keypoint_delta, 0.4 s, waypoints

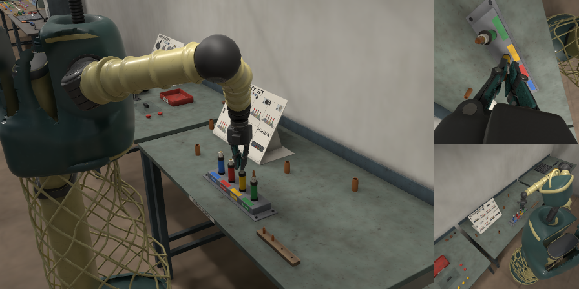R 45 798 1522, 0 100 0, -95 0 31, 8. Base. Camera 957, -2 43 90, 100 5 0

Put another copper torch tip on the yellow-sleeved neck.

R497501501489500495510500501 B500500500
